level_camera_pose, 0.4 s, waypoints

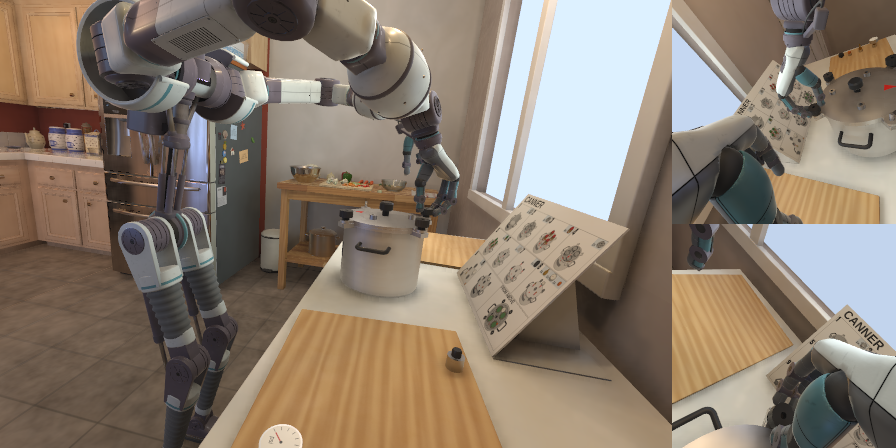R 264 144 866, -19 98 -3, 96 19 22, 23, tips 19 35 153, 34 79 155, 9 78 154. L 275 63 1115, -1 100 0, -45 0 89, 37, tips 21 -19 154, 21 -97 155, 9 -55 93. Base. Camera 1213, 2 24 97, 100 -8 0
R566536467481598497596519522023t500500500i500500500m500500500 L569516529499600500455500589037t500500500i500500500m500500500 B500500500

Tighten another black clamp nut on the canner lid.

R566536467484598508586518453008t506519495i498489497m499494497 L569516529499600500455500589036
